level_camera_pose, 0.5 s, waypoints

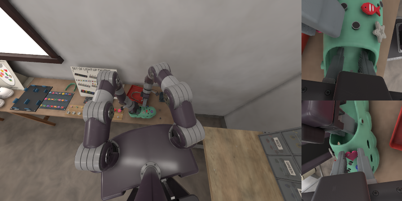R -57 785 395, -20 84 -50, 2 51 86, 23. L -104 849 354, 42 91 -3, -8 0 -100, 30. Base. Head -13 61. Camera 900, 0 87 48, 100 0 0
R486696349480584450502551586023 L474712338542591497492500400030 B500500500 E500500

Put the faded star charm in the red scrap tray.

R485699348480585451502551586000 L474712339542591497492500400030
